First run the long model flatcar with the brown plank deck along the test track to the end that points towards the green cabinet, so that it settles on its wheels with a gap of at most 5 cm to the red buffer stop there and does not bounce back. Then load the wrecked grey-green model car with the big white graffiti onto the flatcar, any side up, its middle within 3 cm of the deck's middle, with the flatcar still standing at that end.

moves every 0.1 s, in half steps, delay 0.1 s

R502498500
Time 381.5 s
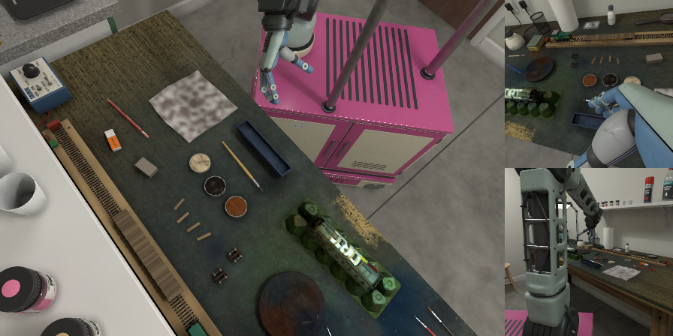C565 R540646366566563460428541444081t513490603i518589604m503590605r489590602l476588586e564578496

Rm500499500
Ri498500500m500484499r500491501l500498501
Ri496500500m500463488r500464495l502480506
Ri496500500m501452468r502446473l505455497
Ri497500500m502463463r502455456l506448474
Rm502483472l504465460
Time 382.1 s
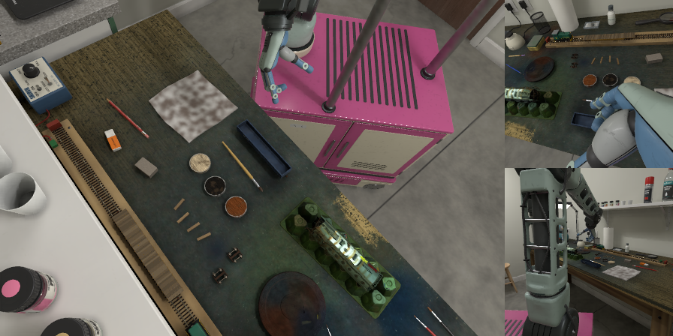C565 R540646367566563460428541444065t513490603i514589604m504546586r490544589l479556590e564578496

hold
Rm500498494l500499486
Rt500501500m500499496r500501495l500501495
R497498493t500509501i500492501
R491496482500500502500t500512501i500489501
